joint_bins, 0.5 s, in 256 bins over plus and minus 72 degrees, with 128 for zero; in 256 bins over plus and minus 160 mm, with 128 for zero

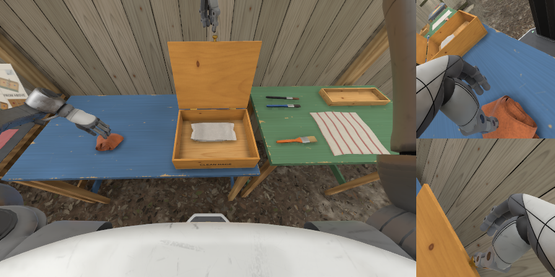R joints 120 32 -111 65 117 -40 21, 829 -3 484, 9 0 -100, 85 52 7, 40, tips 14 23 134, 25 79 135, 6 78 135, -11 79 132. L joints 52 71 -87 42 -34 83 48, 552 564 105, 0 0 -100, 13 99 0, 51, tips 13 -17 134, 25 -84 135, 6 -85 135, -11 -82 131. Torso joints 798. Base. Head 0 55. Camera 129 3 685, 57 0 -82, 0 -100 0

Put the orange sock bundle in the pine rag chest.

128 128 128 128 128 128 128 97 128 128 128 128 128 128 128 128 128 128 128 128 128 128 128 128 128 128 128 182 126 141 128 129 111 125 128 119 127 128 123 128 128 128 128 128 128 128
